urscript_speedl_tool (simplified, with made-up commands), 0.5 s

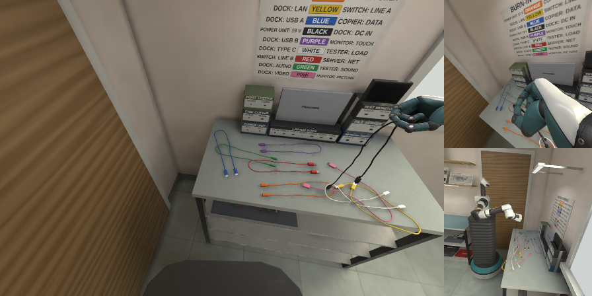R 438 288 351, -81 58 -6, -8 0 100, 0, tips 18 39 107, 19 50 108, 7 45 63, -10 43 56, -22 42 51. Base. Head 1 46. Camera 1499, 0 73 68, 100 1 0

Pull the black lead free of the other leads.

speedl(in_tool([0.067, -0.004, -0.064, -0.11, 0.08, 0.06]), a=5)
rq_move(255)
set_thumb([0.000, 0.000, 0.000])
set_index([0.000, 0.000, 0.000])
set_middle([0.000, 0.000, 0.000])
set_ring([0.000, 0.000, 0.000])
set_little([0.000, 0.000, 0.000])
set_base([0.000, 0.000, 0.000])
set_head([0.00, 0.00])
